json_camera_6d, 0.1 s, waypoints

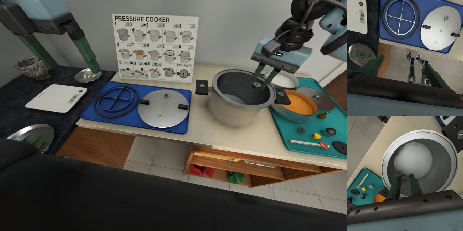R 282 -106 390, 0 59 80, -74 -54 40, 24. L -247 -124 282, 0 60 80, 98 14 -10, 110. Base. Camera 423, 0 -60 -80
{"right": {"position": [0.282, -0.106, 0.390], "rotation": [-0.674, 0.596, -0.437, -0.739, -0.540, 0.404], "gripper": 0.024}, "left": {"position": [-0.247, -0.124, 0.282], "rotation": [0.177, -0.789, 0.589, 0.984, 0.142, -0.105], "gripper": 0.110}, "base": [0.000, 0.000, 0.000]}

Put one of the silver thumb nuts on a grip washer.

{"right": {"position": [0.248, -0.118, 0.398], "rotation": [-0.553, 0.673, -0.492, -0.833, -0.443, 0.330], "gripper": 0.000}, "left": {"position": [-0.247, -0.124, 0.282], "rotation": [0.177, -0.789, 0.589, 0.984, 0.141, -0.106], "gripper": 0.110}, "base": [0.000, 0.000, 0.000]}
